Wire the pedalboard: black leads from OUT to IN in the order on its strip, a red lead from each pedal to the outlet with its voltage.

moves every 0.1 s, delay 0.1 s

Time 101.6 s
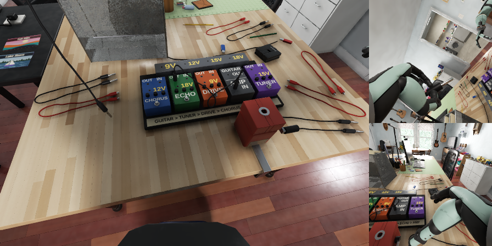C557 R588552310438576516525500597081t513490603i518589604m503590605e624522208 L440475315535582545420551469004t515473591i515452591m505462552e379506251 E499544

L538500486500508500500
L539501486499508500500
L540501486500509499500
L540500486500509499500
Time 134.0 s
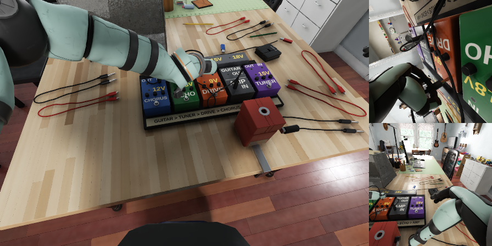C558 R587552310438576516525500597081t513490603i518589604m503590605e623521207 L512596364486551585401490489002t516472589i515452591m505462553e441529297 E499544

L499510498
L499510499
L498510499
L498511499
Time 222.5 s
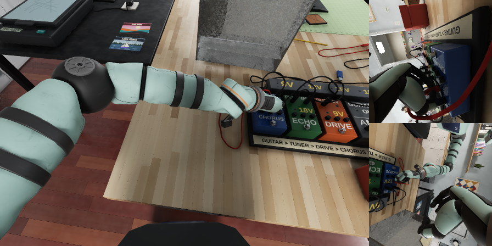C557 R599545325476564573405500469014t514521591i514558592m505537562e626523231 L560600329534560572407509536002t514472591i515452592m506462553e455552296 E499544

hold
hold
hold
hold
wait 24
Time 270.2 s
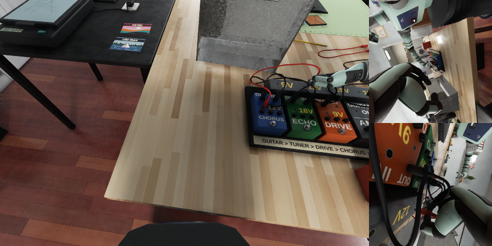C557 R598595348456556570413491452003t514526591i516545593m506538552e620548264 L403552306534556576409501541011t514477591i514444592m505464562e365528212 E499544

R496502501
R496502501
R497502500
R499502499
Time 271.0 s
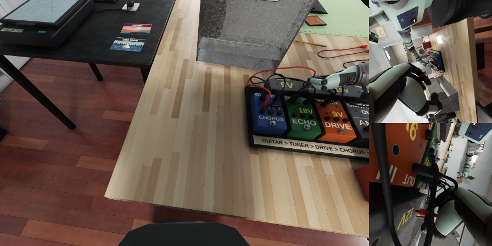C557 R597597349456556570413491452003t513526590i516545592m506538552e620550265 L403552306534555576409501541011t514477591i514444592m505464562e366528212 E499544

Rt503510496i502489494
Rt503511495i502488492
Rt503512495i502487492
hold
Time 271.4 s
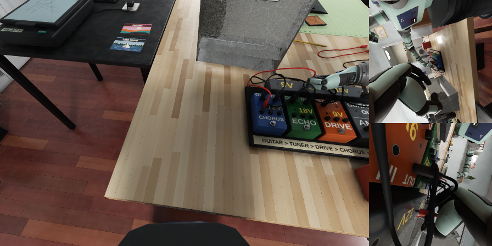C557 R597597349456556570413491452002t512526590i517545592m506538552e620550265 L403552306534555576409501541011t514477591i514444592m505464562e366528212 E499544

hold
R501500500
R500498500
R500496500
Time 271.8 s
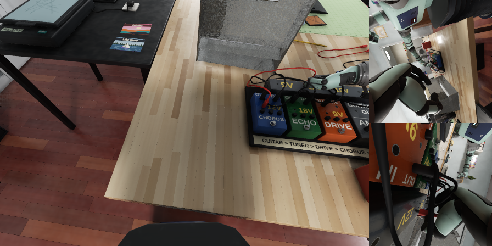C557 R597597349456556570413491452002t513526591i516545592m506538552e620550265 L403552306534556576409501541011t514477591i514444592m505464562e366528212 E499544

R501495499
Rt503511495i502489493
Rt502508497i501492495
Rt502507497i501493496
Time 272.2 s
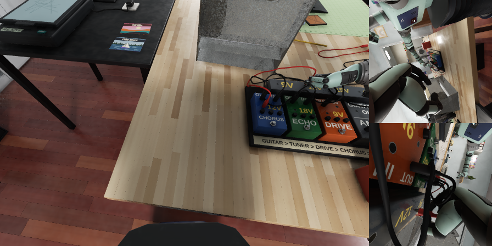C557 R597596349456556570413491452003t514526591i516544592m506538552e620549264 L403552306534556576409501541011t514477591i514444592m505464562e365528212 E499544

hold
hold
hold
R499497499497500501500
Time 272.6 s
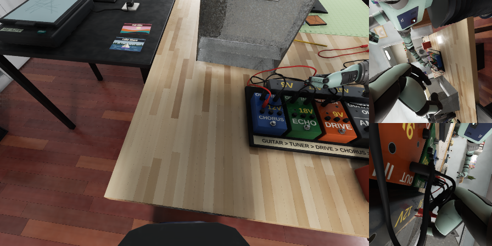C557 R597596349456556570413491452003t514526591i516545592m506538552e620549264 L403552306534556576409501541011t514477591i514444592m505464562e365528212 E499544

R499497499495500502500
R499497499497500501500
R500498499499500500500
hold
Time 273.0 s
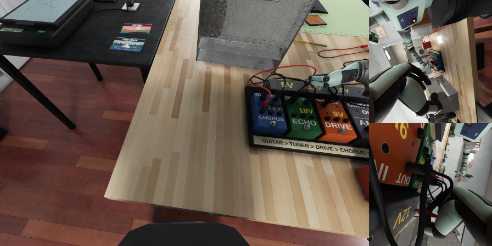C557 R597596349455559567413487452003t514526591i516545592m506538552e619549266 L403552306534556576409501541011t514477591i514444592m505464562e365528212 E499544

hold
R500500499
R500501499
R499502499
R499502499
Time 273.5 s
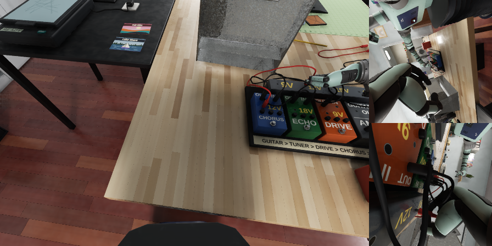C557 R597596349455559567413487452003t514526591i516545592m506538552e619550266 L403552306534556576409501541011t514477591i514444592m505464562e365528212 E499544

R499502499
R500503499e497500504
Rt502508497i502491495
Rt503509496i502490494
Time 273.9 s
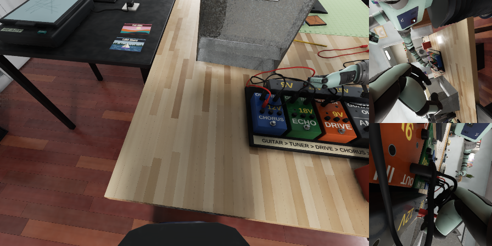C557 R597597349455558567413487452003t513526591i516545592m506538552e618550267 L403552306534555576409501541011t514477591i514444592m505464562e365528212 E499544

Rt503510495i502489493
Rt503512495
Rt503513494i502487492
hold
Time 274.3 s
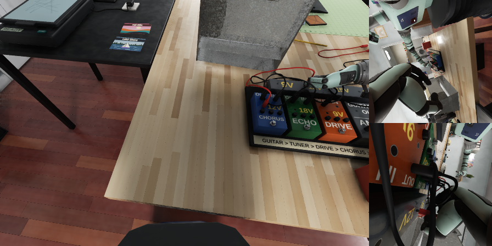C557 R597598349455559567413487452003t513526591i517545592m506538552e618549267 L403552306534556576409501541011t514477591i514444592m505464562e365528212 E499544

hold
R500502499
R501505500t504519489i504482486m500500501
R502506500t506527482i506476478
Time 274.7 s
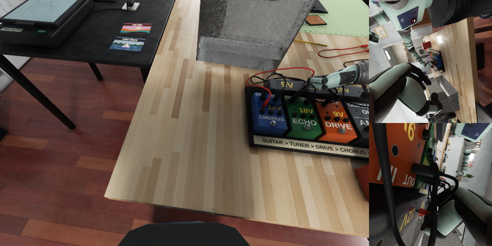C557 R597598349455559567413487452002t513526591i516544592m506538552e618549267 L403552306534555576409501541011t514477591i514444592m505464562e365528212 E499544

R504507500t506527481i506476476
R505507500
R505505499
R504506499
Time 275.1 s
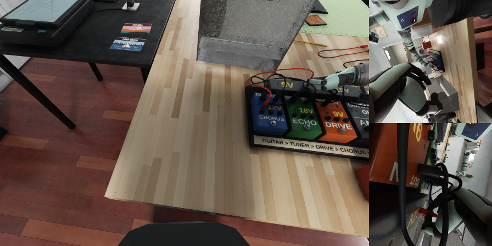C557 R599599350455558567413487452001t512528590i515545593m506538553e618551269 L403552306534555576409501541011t514477591i514444592m505464562e366528212 E499544

R503507500
R501507501
R500507502
R499507503
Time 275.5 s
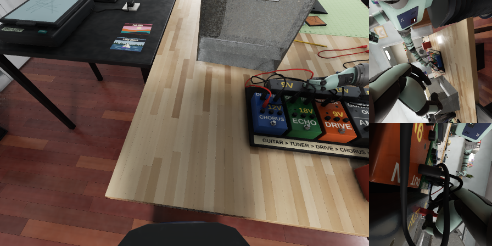C557 R598600350455558567413487452001t512528590i515546593m506538553e618552269 L403552306534555576409501541011t514477591i514444592m505464562e366528213 E499544

R499507503
R500508502
R502508501
R503508500
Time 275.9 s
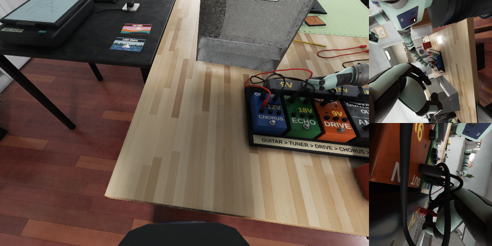C557 R598600351455558567413487452001t511529590i516546592m506538553e617552270 L403552307534555576409501541011t514477591i514444592m505464562e366528213 E499544

hold
hold
R500505499
R498502497
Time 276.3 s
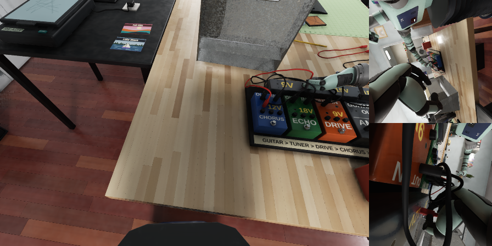C557 R598600350455558567413487452001t511529590i516546592m506538553e617552270 L403552307534555576409501541011t514477591i514444592m505464562e366528213 E499544

R498500497
R498498498
R498497498
R499496498
